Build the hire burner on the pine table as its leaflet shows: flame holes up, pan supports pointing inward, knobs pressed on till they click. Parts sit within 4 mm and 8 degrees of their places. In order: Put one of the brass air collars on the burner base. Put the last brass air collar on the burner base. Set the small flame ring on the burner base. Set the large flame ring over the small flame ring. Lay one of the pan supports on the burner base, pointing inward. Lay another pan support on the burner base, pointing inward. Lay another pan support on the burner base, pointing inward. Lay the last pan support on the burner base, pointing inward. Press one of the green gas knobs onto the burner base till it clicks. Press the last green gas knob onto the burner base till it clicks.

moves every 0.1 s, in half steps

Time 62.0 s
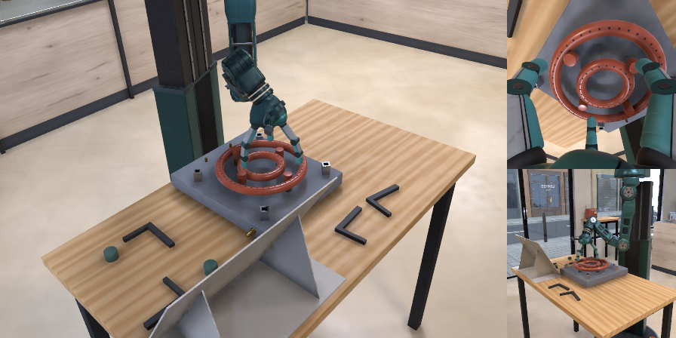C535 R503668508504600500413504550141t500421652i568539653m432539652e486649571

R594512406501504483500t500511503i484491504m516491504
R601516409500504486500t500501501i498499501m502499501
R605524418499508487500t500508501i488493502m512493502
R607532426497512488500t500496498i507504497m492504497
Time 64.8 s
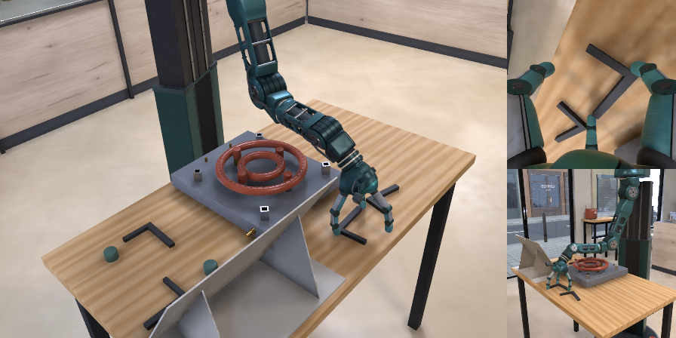C535 R558699475515598486425521563120t500437655i562536653m439535653e502643550

Rt500528502i493496500m519489502
Rt500530497i482490502
Rt500533491
Rt500532487i479488503m516491502
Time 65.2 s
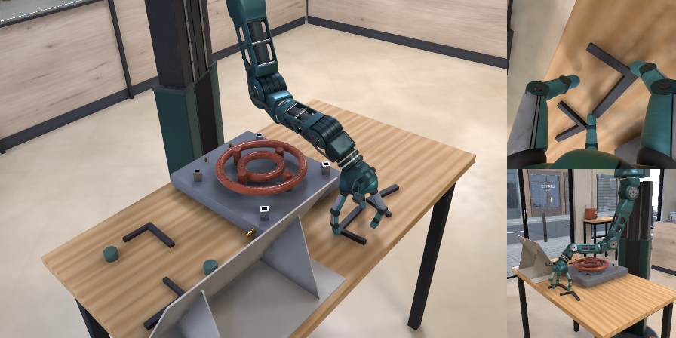C535 R558699475516598487425521563097t500470653i562536653m440534653e502643550

Rt500530483
Rt500525482i481488502
Rt500520485m518491502
Rt500516489i482489502
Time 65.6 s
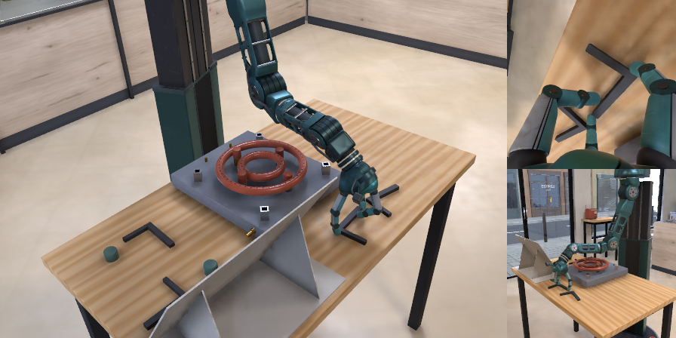C535 R558699475515598486425521563082t500507630i561535654m439535653e502643550

Rt500514491i482489502
hold
hold
R500478500
